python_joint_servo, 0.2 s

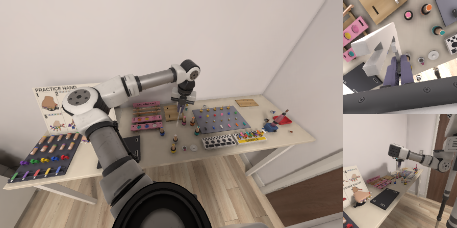R joints -37 105 82 110 80 96 126, 684 -139 206, 8 9 -99, -35 -93 -11, 6. Torso joints 628. Base. Head -10 45. Camera 250 -14 622, 70 -12 -71, -17 -98 0
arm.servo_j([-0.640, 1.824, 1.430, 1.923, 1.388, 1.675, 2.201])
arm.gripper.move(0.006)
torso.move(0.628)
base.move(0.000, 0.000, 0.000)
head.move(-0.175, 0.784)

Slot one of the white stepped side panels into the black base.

arm.servo_j([-0.820, 1.810, 1.431, 2.051, 1.425, 1.661, 2.196])
arm.gripper.move(0.000)
